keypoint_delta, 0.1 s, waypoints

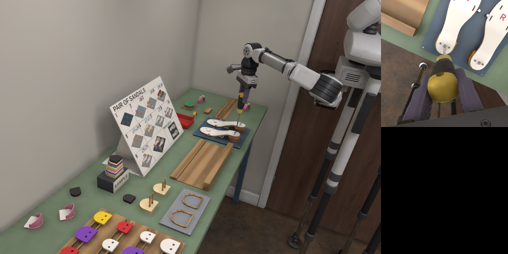R 300 531 1318, 0 100 0, -29 0 96, 31. Base. Camera 761, 5 47 88, 99 -11 0

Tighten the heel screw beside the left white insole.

R499500499510500515493500487 B501500500
